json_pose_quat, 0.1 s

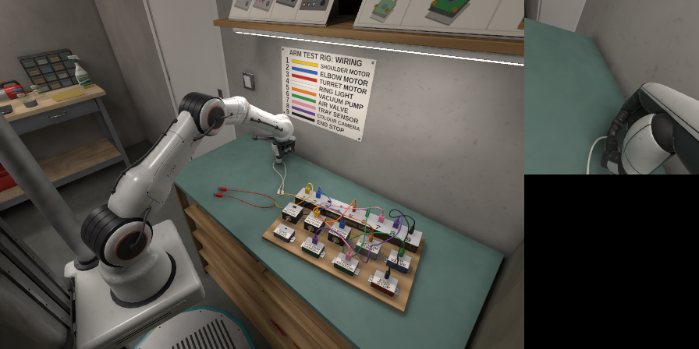R 754 361 1, -1 1 -100, 62 79 0, 0, tips 24 57 155, 26 74 157, 9 62 92, -14 59 82, -31 58 74. Base. Camera 162 -526 731, 39 70 -60, 85 -53 -7
{"arm": {"position": [0.754, 0.361, 0.001], "rotation": [0.005, -0.327, -0.945, -0.002], "gripper": 0.000, "thumb": [0.024, 0.057, 0.155], "index": [0.026, 0.074, 0.157], "middle": [0.009, 0.062, 0.092], "ring": [-0.014, 0.059, 0.082], "little": [-0.031, 0.058, 0.074]}, "base": [0.000, 0.000, 0.000]}

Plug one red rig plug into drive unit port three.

{"arm": {"position": [0.753, 0.361, 0.013], "thumb": [0.028, 0.079, 0.142], "index": [0.031, 0.053, 0.143], "middle": [0.009, 0.063, 0.089], "ring": [-0.015, 0.059, 0.080], "little": [-0.031, 0.059, 0.072]}}
